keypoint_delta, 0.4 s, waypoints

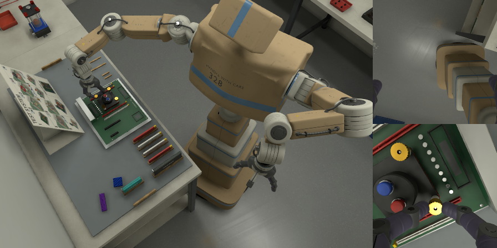R -465 1307 856, 0 100 0, -100 0 -9, 12, tips 0 -14 145, 0 15 146. L 233 1028 334, 0 100 0, -83 0 55, 126, tips 0 75 146, 0 -74 147. Base. Camera 1388, 0 88 47, 100 0 0

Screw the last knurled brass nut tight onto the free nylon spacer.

R499498500505500500496500499t500498500i500502500 L500500500500500500500500500 B500500500
